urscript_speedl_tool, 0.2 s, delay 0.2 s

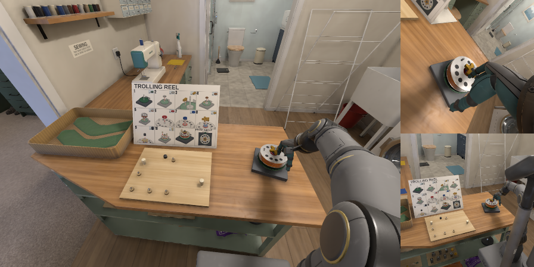R 313 463 395, 1 99 -12, -1 12 99, 49, tips 13 -3 105, 10 81 105, 6 36 62. Base. Camera 566, 0 64 77, 100 0 0

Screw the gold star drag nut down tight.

speedl(in_tool([0.013, 0.057, -0.004, 0.00, -0.02, -0.15]), a=5)
rq_move(103)
set_thumb([0.000, 0.000, 0.000])
set_index([0.005, 0.001, 0.000])
set_middle([0.000, 0.000, 0.000])
set_base([0.000, 0.000, 0.00])
